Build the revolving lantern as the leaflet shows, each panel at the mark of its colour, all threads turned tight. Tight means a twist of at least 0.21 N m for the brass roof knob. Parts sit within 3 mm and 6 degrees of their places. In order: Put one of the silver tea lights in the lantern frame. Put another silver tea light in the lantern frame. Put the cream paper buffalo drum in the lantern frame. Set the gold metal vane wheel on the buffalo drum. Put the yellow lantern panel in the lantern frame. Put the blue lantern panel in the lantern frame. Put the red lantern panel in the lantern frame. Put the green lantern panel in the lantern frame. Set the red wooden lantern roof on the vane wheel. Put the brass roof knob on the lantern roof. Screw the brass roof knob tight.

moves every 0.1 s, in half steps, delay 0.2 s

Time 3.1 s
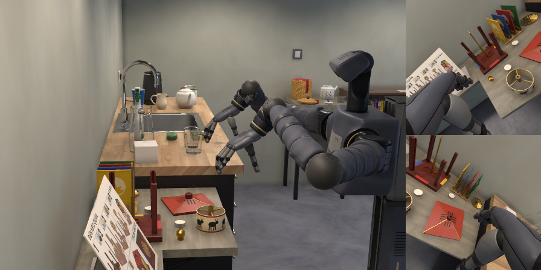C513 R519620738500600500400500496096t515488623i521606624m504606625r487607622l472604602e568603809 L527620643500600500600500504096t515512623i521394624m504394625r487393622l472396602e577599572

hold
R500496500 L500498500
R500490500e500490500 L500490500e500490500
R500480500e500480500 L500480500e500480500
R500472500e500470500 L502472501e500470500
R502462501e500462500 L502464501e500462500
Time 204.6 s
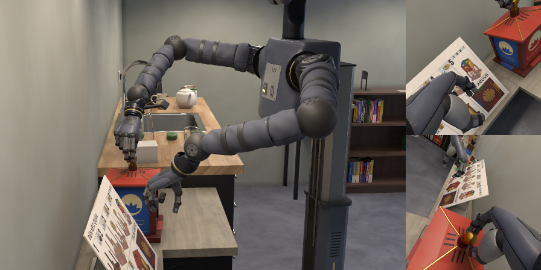C513 R442617662499600493482493402024t508527623i523566626m507565625r489543556l478542551e473534755 L474632590504599514597500474044t515483624i523424626m506423626r490460566l478461559e564559546

Rt504498501i500503500r500498506l501498505
Rm499500500r500499504l501500503
Ri500499500r500501503l500500503
Rt501501500r500500502l500500502
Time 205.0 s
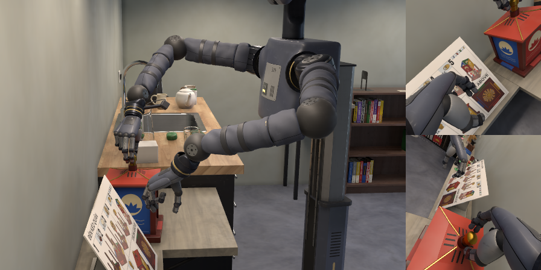C513 R442617662499600493482492402037t513520624i524573626m507572626r490541560l478540555e473534754 L474632590504599514597500474044t515483624i523424626m506423626r490460566l478461559e564559546

Rr500500502
hold
Rr500500501l501500501
R500500500500496500500r500499501
R501500503502482501500
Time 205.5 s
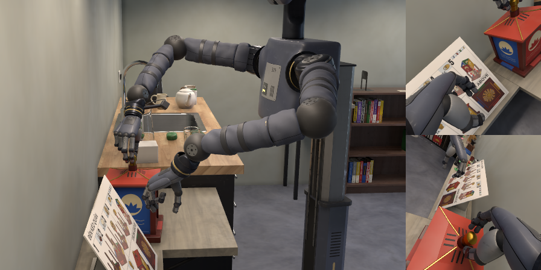C513 R442617662499600492482492402036t515521624i523572626m506572625r490541564l478540558e473534754 L474632590503599514597500474044t515483624i523424626m506423626r490460566l478461559e564559546

R501500503502462501500r500499501l500499501
R499498502502438501500
R499498504500422500500t500502500i500498500m500499500
R499498502498428499500t500510500i500489500m500491500
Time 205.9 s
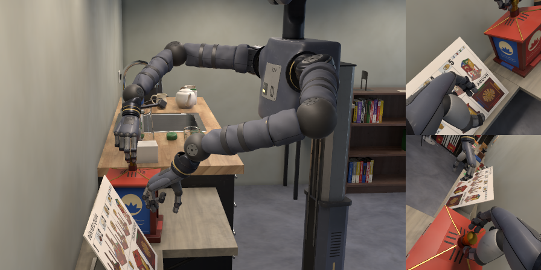C513 R442617662500600494501494400036t515521624i524572626m506572625r490540566l478539560e472540756 L474632590503599514597500474044t515483624i523424626m506423626r490460566l478461559e564559546

R500498500498446499500t500512500i500487500m500489500
R503498499500468500500t500511500i500491500m500488500
Rt501505498i499496498m500500499l501500499
Rt501518493i498492496m500497496r500500497l501501497
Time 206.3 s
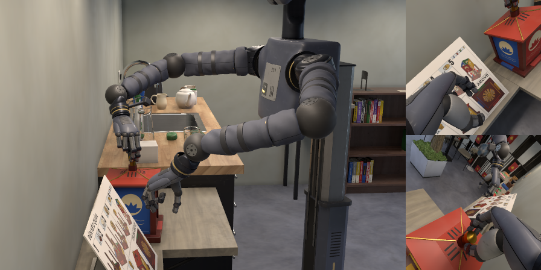C513 R442616663503600493546492411022t515528625i524565627m506564626r490540566l478539560e471550748 L474632590504599514597500474044t515483624i523424626m506423626r490460566l478461559e564559546

Rt502525490i498489495m500493495
Rt503527490i498486495m500490495r500500497l501500497
Rt503526490i498484495m500489496r500500497l501500498
R502498501500504500500m500488495l501500498
